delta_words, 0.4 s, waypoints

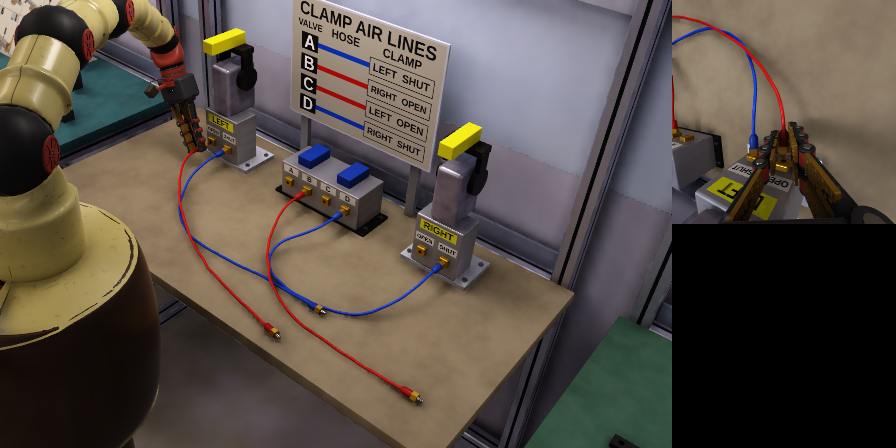R -304 977 1601, 30 92 -27, -74 40 55, 14. Base. Camera 1901, 3 60 80, 100 -5 0

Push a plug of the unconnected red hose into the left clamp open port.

R right 7 up 1 away 9 tipaway 0 close 14 B500500500
